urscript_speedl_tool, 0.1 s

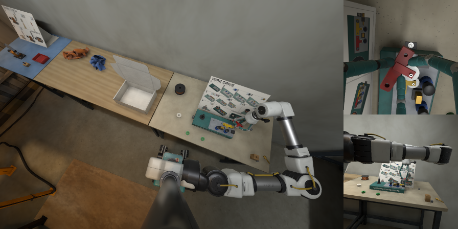R 502 842 242, 1 100 0, -73 1 -69, 24, tips 0 -18 198, 16 10 198, -16 10 198. Base. Camera 955, -1 93 36, 100 1 0

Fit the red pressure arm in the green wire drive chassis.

speedl(in_tool([-0.198, 0.083, 0.002, -0.01, 0.00, -0.75]), a=5)
rq_move(241)
set_thumb([0.000, 0.000, 0.000])
set_index([0.000, 0.000, 0.000])
set_middle([0.000, 0.000, 0.000])
set_base([0.000, 0.000, 0.00])
